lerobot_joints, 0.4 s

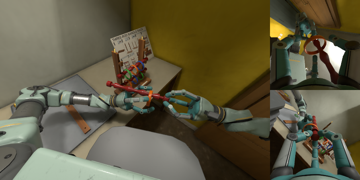R joints 82 67 -106 137 34 22 99, 345 -61 249, 13 99 6, 96 -14 25, 19, tips 0 -16 146, 14 9 146, -17 10 146. L joints 60 52 -96 123 27 42 -89, 354 10 222, 2 -93 36, 99 8 15, 85, tips 0 51 146, 44 -25 147, -44 -25 147. Torso joints 300. Base. Head 12 48. Camera 102 16 553, 65 14 -75, 21 -98 0
{"right_j1.pos": 82.0, "right_j2.pos": 67.1, "right_j3.pos": -106.5, "right_j4.pos": 137.3, "right_j5.pos": 34.3, "right_j6.pos": 22.2, "right_j7.pos": 98.8, "right_grip.pos": 13, "right_thumb_x.pos": 0.0, "right_thumb_y.pos": -16.1, "right_thumb_z.pos": 146.0, "right_index_x.pos": 14.4, "right_index_y.pos": 8.6, "right_index_z.pos": 146.2, "right_middle_x.pos": -16.8, "right_middle_y.pos": 9.8, "right_middle_z.pos": 145.8, "left_j1.pos": 60.5, "left_j2.pos": 51.5, "left_j3.pos": -95.5, "left_j4.pos": 122.9, "left_j5.pos": 26.8, "left_j6.pos": 42.1, "left_j7.pos": -89.0, "left_grip.pos": 60, "left_thumb_x.pos": 0.0, "left_thumb_y.pos": 50.7, "left_thumb_z.pos": 146.2, "left_index_x.pos": 43.5, "left_index_y.pos": -25.4, "left_index_z.pos": 146.7, "left_middle_x.pos": -43.9, "left_middle_y.pos": -25.4, "left_middle_z.pos": 146.6, "t1.pos": 299.6, "forward.pos": 0.0, "left.pos": 0.0, "turn_left.pos": 0.0, "pan.pos": 12.0, "tilt.pos": 48.0}

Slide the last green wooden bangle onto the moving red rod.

{"right_j1.pos": 81.8, "right_j2.pos": 67.1, "right_j3.pos": -106.3, "right_j4.pos": 137.3, "right_j5.pos": 34.4, "right_j6.pos": 22.3, "right_j7.pos": 98.6, "right_grip.pos": 3, "right_thumb_x.pos": -1.0, "right_thumb_y.pos": 5.9, "right_thumb_z.pos": 133.8, "right_index_x.pos": -16.6, "right_index_y.pos": -7.4, "right_index_z.pos": 123.2, "right_middle_x.pos": 13.1, "right_middle_y.pos": -7.4, "right_middle_z.pos": 124.8, "left_j1.pos": 62.9, "left_j2.pos": 60.3, "left_j3.pos": -100.7, "left_j4.pos": 118.2, "left_j5.pos": 15.1, "left_j6.pos": 57.3, "left_j7.pos": -85.5, "left_grip.pos": 61, "left_thumb_x.pos": 0.0, "left_thumb_y.pos": 51.0, "left_thumb_z.pos": 146.2, "left_index_x.pos": 44.0, "left_index_y.pos": -25.7, "left_index_z.pos": 146.7, "left_middle_x.pos": -44.5, "left_middle_y.pos": -25.6, "left_middle_z.pos": 146.6, "t1.pos": 299.9, "forward.pos": 0.1, "left.pos": 0.0, "turn_left.pos": 0.0, "pan.pos": 11.9, "tilt.pos": 48.0}
